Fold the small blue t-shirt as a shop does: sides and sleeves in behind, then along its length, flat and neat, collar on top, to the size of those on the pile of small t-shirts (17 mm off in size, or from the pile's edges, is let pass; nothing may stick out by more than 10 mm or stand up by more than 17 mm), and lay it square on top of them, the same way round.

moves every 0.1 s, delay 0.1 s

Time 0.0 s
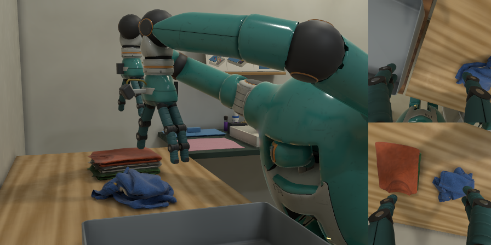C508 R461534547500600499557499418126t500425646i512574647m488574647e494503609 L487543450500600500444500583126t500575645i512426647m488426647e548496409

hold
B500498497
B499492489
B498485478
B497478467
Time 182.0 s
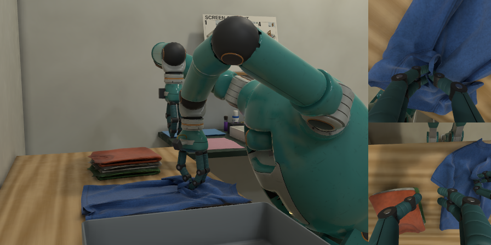C508 R491552560500600500530500404030t500476646i512524647m488523647e482495635 L506578516500600500422500563000t500506647i512493647m488493647e526489452

L506480488500508500500e517490486
L505481487500508500500e517491487
L506482484500511499500e518495484
L507483482500515499500
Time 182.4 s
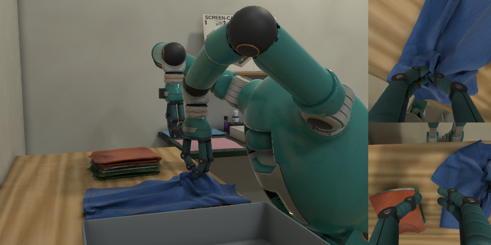C508 R491552560500600500530500404030t500476646i512524647m488523647e482495635 L508570511500600500431500573000t500506647i512493647m488493647e533485445

L508484479499516500500
L508484477499516500500
L509485475500516500500
L509488474500516500500
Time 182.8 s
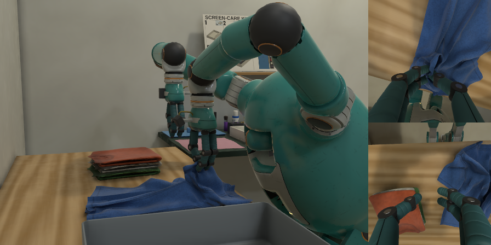C508 R491552560500600500530500404030t500476646i512524647m488523647e482495635 L512563501499600500451500587000t500505647i512493647m488493647e543486436

L509492474499516499500
L508495475499516499500
L508498476500515500500e524506484
L508502477500513500500e524506485
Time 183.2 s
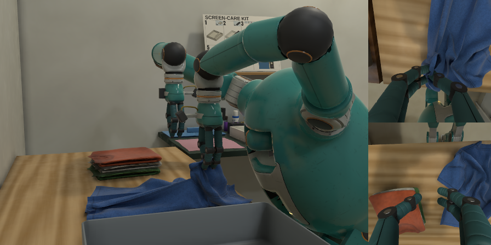C508 R491552560500600500530500404030t500476646i512524647m488523647e482495635 L515561490500600500472500596000t500505647i512493647m488493647e554489427

L508506477499512500500
L509509477499511500500
L508510477500511500500
L508512477500512499500
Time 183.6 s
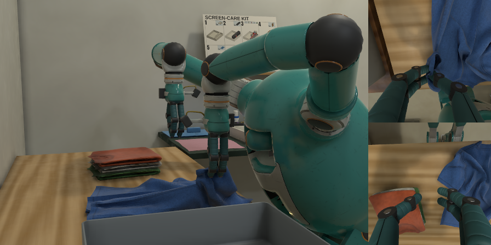C508 R491552560500600500530500404030t500476646i512524647m488523647e482495635 L519564481500600500489500599000t500505647i512493647m488493647e564494422

L508513479499512500500
L507513481499511500500
L506513482500509500500
L506514483500507500500
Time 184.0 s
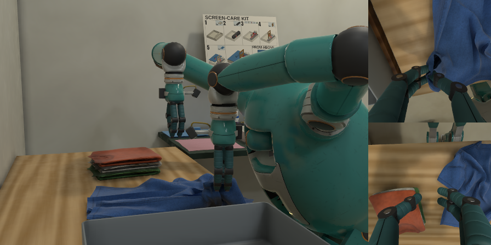C508 R491552560500600500530500404030t500476646i512524647m488523647e482495635 L522569472500600500505500600000t500505647i512493647m488493647e572499418

L506516484500506500500
L506518485499506500500
L505519486499507500500
L505518488500506500500
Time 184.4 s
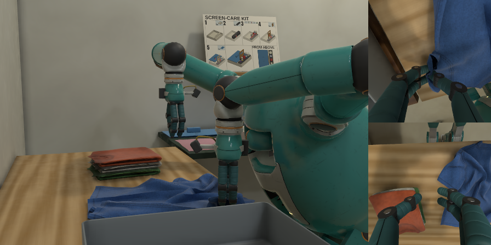C508 R491552560500600500530500404030t500476646i512524647m488523647e482495635 L524577466500600500515500599000t500505647i512493647m488493647e577503416

L503511492500503500500
hold
L500500500
L500500500500500500500
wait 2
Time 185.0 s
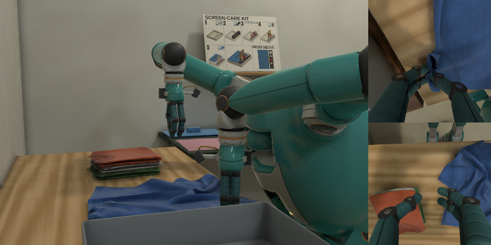C508 R491552560500600500530500404030t500476646i512524647m488523647e482495635 L525580464500600500518500598000t500505647i512493647m488493647e579504415

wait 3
R501504496500494500500
R503508491500487500500
R503510489500485500500
R503510490500485500500
